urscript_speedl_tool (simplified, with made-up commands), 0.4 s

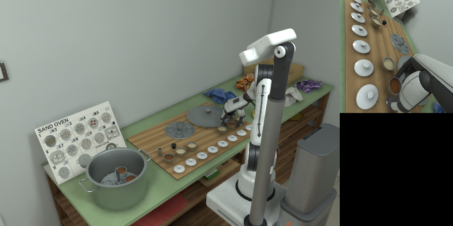R 356 1064 1636, 2 99 15, -99 1 11, 45, tips 21 21 177, 21 112 178, 9 62 105, -14 57 94, -30 55 85. Base. Camera 1110, -1 51 86, 100 2 0

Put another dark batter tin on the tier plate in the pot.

speedl(in_tool([0.000, -0.001, 0.001, 0.00, 0.00, 0.00]), a=5)
rq_move(199)
set_thumb([-0.002, 0.030, 0.000])
set_index([0.000, -0.026, 0.000])
set_middle([0.000, 0.000, 0.000])
set_ring([0.000, 0.000, 0.000])
set_little([0.000, 0.000, 0.000])
set_base([0.000, 0.000, 0.000])
